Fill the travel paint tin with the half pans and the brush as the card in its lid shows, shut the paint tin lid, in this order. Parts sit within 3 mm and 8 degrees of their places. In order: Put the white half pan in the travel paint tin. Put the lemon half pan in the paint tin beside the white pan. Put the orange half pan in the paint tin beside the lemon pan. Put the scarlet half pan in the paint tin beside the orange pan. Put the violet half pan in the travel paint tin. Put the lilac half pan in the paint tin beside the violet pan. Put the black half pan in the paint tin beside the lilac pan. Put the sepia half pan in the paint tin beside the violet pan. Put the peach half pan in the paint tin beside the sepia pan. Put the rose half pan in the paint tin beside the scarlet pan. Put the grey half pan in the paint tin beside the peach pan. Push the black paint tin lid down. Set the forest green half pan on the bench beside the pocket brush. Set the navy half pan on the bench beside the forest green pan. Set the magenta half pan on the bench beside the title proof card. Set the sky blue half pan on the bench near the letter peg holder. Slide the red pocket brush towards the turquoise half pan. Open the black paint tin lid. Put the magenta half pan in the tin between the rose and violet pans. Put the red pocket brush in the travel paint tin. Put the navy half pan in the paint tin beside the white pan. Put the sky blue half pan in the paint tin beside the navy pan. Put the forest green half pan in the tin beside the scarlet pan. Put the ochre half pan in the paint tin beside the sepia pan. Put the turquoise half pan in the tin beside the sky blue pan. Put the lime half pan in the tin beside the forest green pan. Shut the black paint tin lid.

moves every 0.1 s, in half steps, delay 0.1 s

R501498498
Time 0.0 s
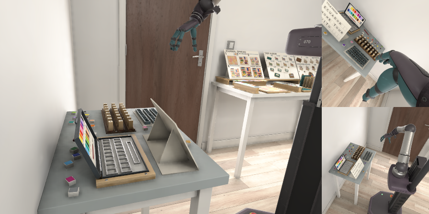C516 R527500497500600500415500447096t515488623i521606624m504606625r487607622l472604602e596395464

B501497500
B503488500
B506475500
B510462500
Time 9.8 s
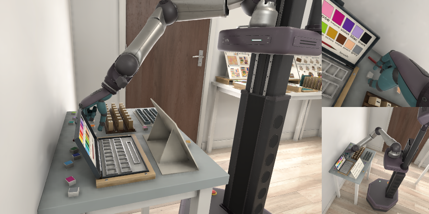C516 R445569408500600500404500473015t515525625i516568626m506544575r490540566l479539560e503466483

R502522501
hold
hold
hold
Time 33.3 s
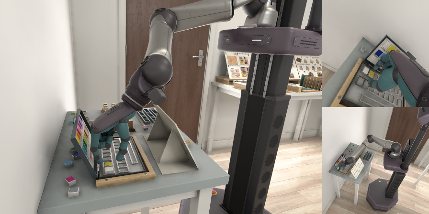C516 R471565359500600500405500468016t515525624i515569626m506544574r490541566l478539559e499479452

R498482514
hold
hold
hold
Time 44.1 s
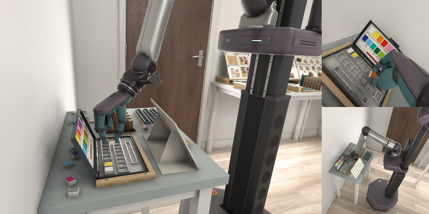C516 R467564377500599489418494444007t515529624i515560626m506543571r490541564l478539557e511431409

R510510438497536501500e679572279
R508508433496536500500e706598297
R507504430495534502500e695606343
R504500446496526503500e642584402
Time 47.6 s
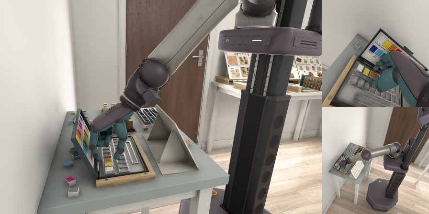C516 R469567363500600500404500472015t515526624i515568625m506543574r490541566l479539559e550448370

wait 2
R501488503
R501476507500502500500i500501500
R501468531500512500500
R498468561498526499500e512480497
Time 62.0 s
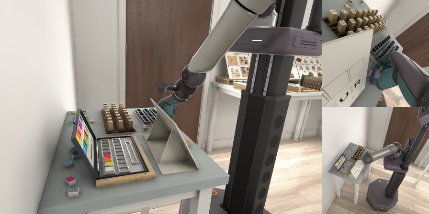C516 R506572431500600500440500580007t515531625i515563625m507543574r490540566l479539559e558452367

Rm500500498
R499500502r500500499
hold
hold
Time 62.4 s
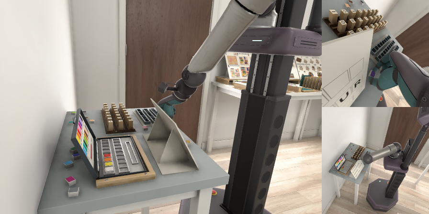C516 R505572431500600500440500580007t515531624i515562625m507543572r490540564l479539558e558452367

hold
R501488503
R496474503500498500500
R477456502499486502500
R452444499498474504500e559520484
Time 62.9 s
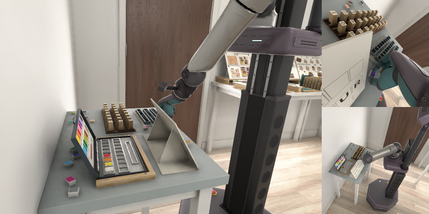C516 R505570431500600500440500580007t515531624i515562625m507543572r490540564l479539558e559450367

R425434495496458505500e580562481
R406428488496448505500e578588486
R396426477494440504500e563604494
R394430463493434505500e539602503
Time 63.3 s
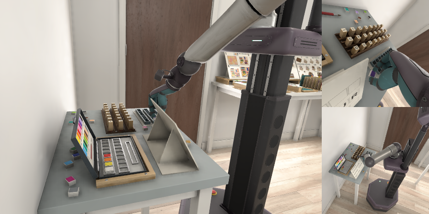C516 R494560430499600498424500565007t515531624i515562625m507543572r490540564l479539558e570461365

R399442447493432505500e517596510
R407458431494432508500
R420484413494432508500
R431510398494434508500e493558514
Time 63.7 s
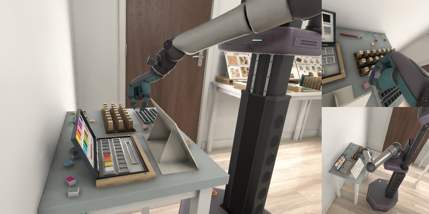C516 R478551421497600494406499534007t515531624i515562625m507543572r490540564l479539558e572475366

R442534386494436508500e488542512
R449548378494438508500e475522510
R457558377494442508500e472514509
R463560378495444506500e464510510
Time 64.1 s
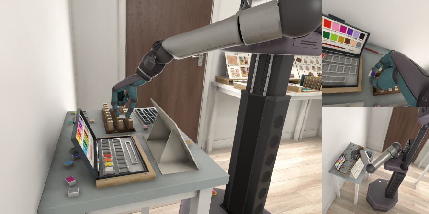C516 R468556403496600491400496500007t515531624i515562625m507543572r490540564l479539558e569480368

R468560390495450506500e460504510
R472552405495458506500e462506511
R482536436496472505500
hold
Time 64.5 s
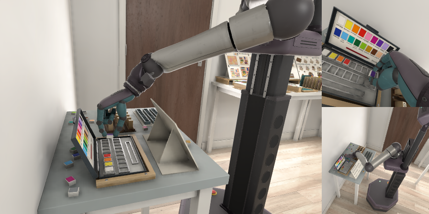C516 R463565386496599488404493473007t515531624i515562625m507543572r490540564l479539558e563481370

hold
hold
hold
hold
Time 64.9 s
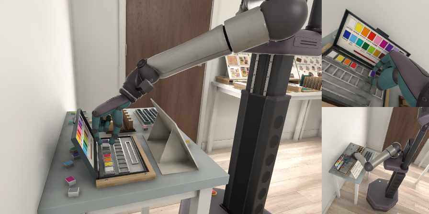C516 R462567383496599487405492469007t515531624i515562625m507543572r490540564l479539558e562481370

R499504502500502500500
R501508503500504500500
R502508505503504499500
R503506508506504496500i500498500
R503504504516502494500t500501500i500499500
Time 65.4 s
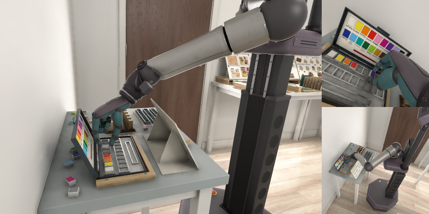C516 R462568383496599488405493471007t515531624i515563625m507543572r490540564l479539558e562481370

R500502500523502493500t500499500i500501500
R499500497522500495500t500497500i500503500
R499498497515500496500
Ri500502500
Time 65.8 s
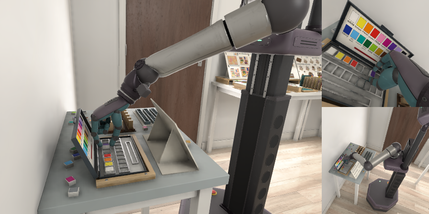C516 R462569383499600499404499471008t515530624i515563625m507543572r490540564l479539558e562477369

Rt500496500i500504500
R500494500t500495500
R501492503i499505500
Rt500495501
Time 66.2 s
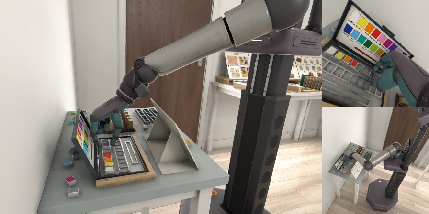C516 R462568383500600500404500471013t515527624i516566625m507543572r490540564l479539558e561476369

Rt500499500i499504500
Ri500500501m500500501r500500501l500500501
Rt500501500i500499500m500500502r500500502
Rl500500502
hold
R501496503m499500501
R501488503
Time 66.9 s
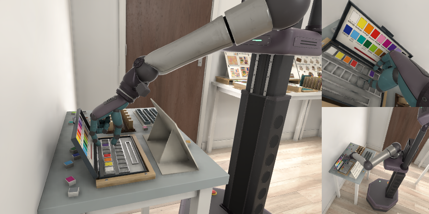C516 R462568383500600500404500471015t515526624i515568625m507543573r490540566l479539560e561475369

R502478505
R500470529498504499500
R497466556496510498500
R486470584492516498500
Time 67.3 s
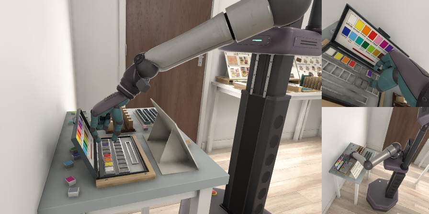C516 R462564386500600499404500473015t515526624i515568625m506543574r490540566l479539560e561473368

R473476602490520497500
R454486611487522498500e424510528
R437494614487524498500e409510538
R421502615486524498500e393516553
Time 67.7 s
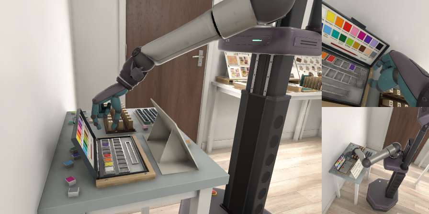C516 R456561402501600494401500484015t515526624i515568625m506543574r490540566l479539560e551473372

R410508614486524498500
R402512613485526499500
R397514613487526500500
R396514610487526500500e392512591
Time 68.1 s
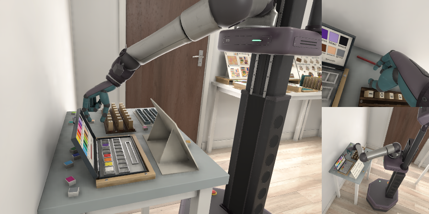C516 R441563419500599486400500498015t515526624i515568625m506543574r490540566l479539560e532475383

R397516608487524500500e397514599
R399516605487524500500e405516605
R403518600488524503500
R413516589489522504500
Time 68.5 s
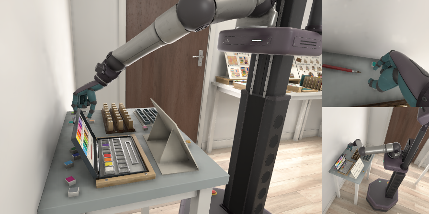C516 R427565433499598479400501509015t515526624i515568625m506543574r490540566l479539560e520476394

R428516576492518503500
R454510551495512502500
R475506528
hold
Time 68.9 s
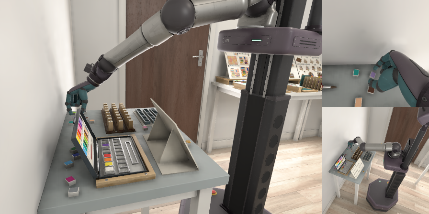C516 R415568445496597475402501519015t515526624i515568625m506543574r490540566l479539560e509478410

hold
R502498501499500502500
hold
R502498501
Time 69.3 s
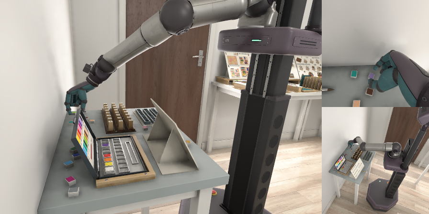C516 R415568445495597475402500519015t515526624i515568625m506543574r490540566l479539560e509478411

hold
hold
hold
R503498499
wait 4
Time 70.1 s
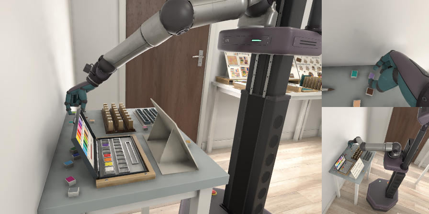C516 R415568445495597475402500519015t515526624i515568625m506543574r490540566l479539560e509478411

R502508501500502500500
R502516501
R502522501
R502522501
hold
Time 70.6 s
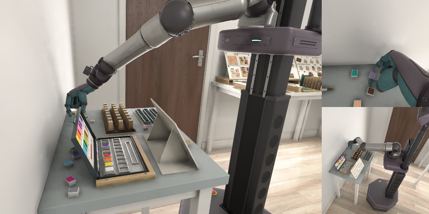C516 R415571445495597475402500520015t515526624i515568625m506543574r490540566l479539560e509480412

hold
hold
Rt500505500i500496500
R502500501
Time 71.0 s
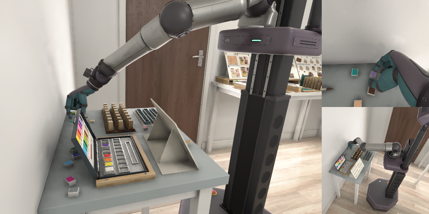C516 R415572445495597475402500520014t515526624i515567625m506543574r490540566l479539560e509480412

hold
Rt500504500i500496500e503508499
Rt500504500i500496500
R502500501t500504500i500496500
